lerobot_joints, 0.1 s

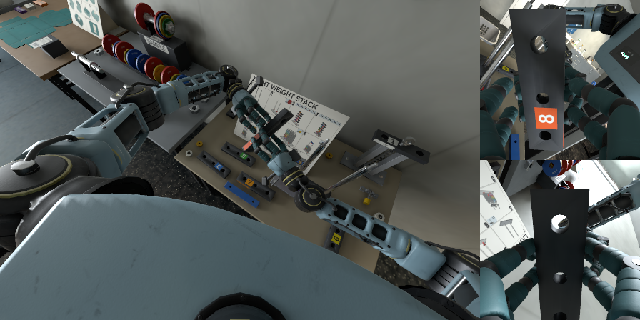R joints 31 44 -81 124 -61 -30 54, 410 51 288, 66 76 -1, -53 47 71, 43, tips 19 -29 130, 19 30 131, -19 28 131, -19 -28 131. L joints 63 31 -77 60 -27 101 -149, 427 70 318, -65 -76 -8, -57 42 71, 58, tips 19 17 131, 19 -57 131, -19 -57 131, -19 17 131. Torso joints 774. Base. Camera 114 22 713, 42 15 -90, 34 -94 0
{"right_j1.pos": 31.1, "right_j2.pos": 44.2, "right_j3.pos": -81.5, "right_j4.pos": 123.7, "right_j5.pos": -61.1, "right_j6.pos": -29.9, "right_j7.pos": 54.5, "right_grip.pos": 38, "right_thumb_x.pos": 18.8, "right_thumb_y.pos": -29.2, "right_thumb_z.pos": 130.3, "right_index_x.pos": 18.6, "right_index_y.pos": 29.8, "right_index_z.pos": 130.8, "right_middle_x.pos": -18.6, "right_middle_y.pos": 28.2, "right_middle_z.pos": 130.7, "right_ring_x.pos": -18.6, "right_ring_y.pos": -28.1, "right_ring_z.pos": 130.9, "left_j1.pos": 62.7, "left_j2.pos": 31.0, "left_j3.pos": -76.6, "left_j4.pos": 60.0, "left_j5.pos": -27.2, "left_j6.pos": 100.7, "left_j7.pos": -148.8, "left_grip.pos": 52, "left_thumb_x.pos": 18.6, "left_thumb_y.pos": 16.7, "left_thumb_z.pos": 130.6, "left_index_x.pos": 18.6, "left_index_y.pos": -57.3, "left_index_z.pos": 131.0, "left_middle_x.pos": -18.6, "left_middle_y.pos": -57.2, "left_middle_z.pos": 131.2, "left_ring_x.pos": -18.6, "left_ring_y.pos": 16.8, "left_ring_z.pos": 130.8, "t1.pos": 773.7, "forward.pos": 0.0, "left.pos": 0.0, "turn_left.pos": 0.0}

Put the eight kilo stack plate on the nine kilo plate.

{"right_j1.pos": 31.2, "right_j2.pos": 44.3, "right_j3.pos": -81.5, "right_j4.pos": 123.9, "right_j5.pos": -61.0, "right_j6.pos": -30.0, "right_j7.pos": 54.2, "right_grip.pos": 25, "right_thumb_x.pos": 18.6, "right_thumb_y.pos": 2.6, "right_thumb_z.pos": 117.8, "right_index_x.pos": 18.6, "right_index_y.pos": -17.1, "right_index_z.pos": 105.8, "right_middle_x.pos": -18.6, "right_middle_y.pos": -16.6, "right_middle_z.pos": 106.7, "right_ring_x.pos": -18.6, "right_ring_y.pos": 16.6, "right_ring_z.pos": 106.0, "left_j1.pos": 61.9, "left_j2.pos": 31.7, "left_j3.pos": -76.6, "left_j4.pos": 63.0, "left_j5.pos": -27.3, "left_j6.pos": 98.6, "left_j7.pos": -148.3, "left_grip.pos": 52, "left_thumb_x.pos": 18.6, "left_thumb_y.pos": 16.6, "left_thumb_z.pos": 130.7, "left_index_x.pos": 18.6, "left_index_y.pos": -58.0, "left_index_z.pos": 131.1, "left_middle_x.pos": -18.6, "left_middle_y.pos": -57.9, "left_middle_z.pos": 131.3, "left_ring_x.pos": -18.6, "left_ring_y.pos": 16.7, "left_ring_z.pos": 130.9, "t1.pos": 774.0, "forward.pos": 0.0, "left.pos": 0.1, "turn_left.pos": 0.0}
